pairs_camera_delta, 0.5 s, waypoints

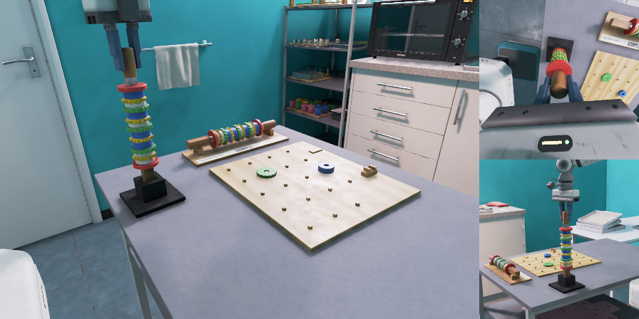R -221 -191 612, 3 91 42, 64 -34 69, 27. Base. Camera 389, -4 -91 -42

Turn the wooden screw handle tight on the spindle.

position x=+0 y=+0 z=+0 rotation rx=+0.0 ry=+0.5 rz=+0.2 grip=+17 | base forward=+0 left=+0 turn_left=+0.0
